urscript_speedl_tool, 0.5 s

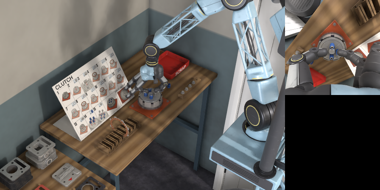R 55 1374 1648, 0 100 0, -99 0 -14, 26, tips 0 -26 158, 30 123 159, 0 23 160, -30 124 157. Base. Camera 1486, 1 65 76, 100 -1 0

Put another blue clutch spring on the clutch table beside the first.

speedl(in_tool([0.000, 0.001, 0.054, 0.00, 0.00, 0.00]), a=5)
rq_move(210)
set_thumb([0.000, 0.000, 0.000])
set_index([0.000, 0.000, 0.000])
set_middle([0.000, 0.000, 0.000])
set_ring([0.000, 0.000, 0.000])
set_base([0.000, 0.000, 0.000])
